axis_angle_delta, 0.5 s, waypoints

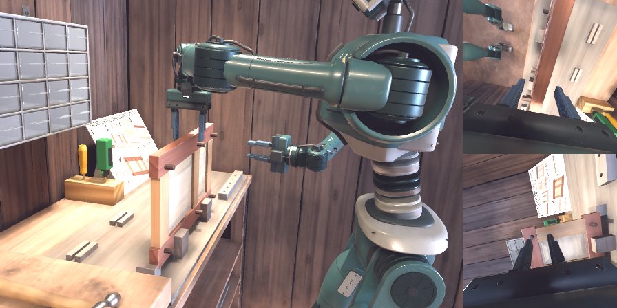R 348 -279 997, 97 -23 0, 0 0 -100, 30. L 494 -74 1069, 0 0 -100, 100 -2 0, 60. Base. Camera 191 906 1279, 18 -95 -24, -98 -20 5

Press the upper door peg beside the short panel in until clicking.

right position: -1.7 -0.4 -1.3; rotation: -0.42 0.13 0.90 0.4
left position: -4.0 0.1 6.0; rotation: 0.91 -0.27 0.32 0.2
base: 0.0 0.0 0.0
